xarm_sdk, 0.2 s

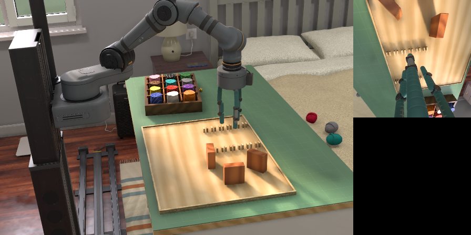R 575 -176 116, -1 1 -100, -81 -58 0, 52. Base. Camera 158 -1614 861, 14 89 -44, 98 -18 -5
arm.set_servo_cartesian([575.1, -175.7, 116.1, -179.9, 0.8, -54.5])
arm.set_gripper_position(348)
base.move(0.0, 0.0, 0.0)

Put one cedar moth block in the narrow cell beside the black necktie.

arm.set_servo_cartesian([585.4, -228.8, 115.2, -179.9, 0.8, -53.1])
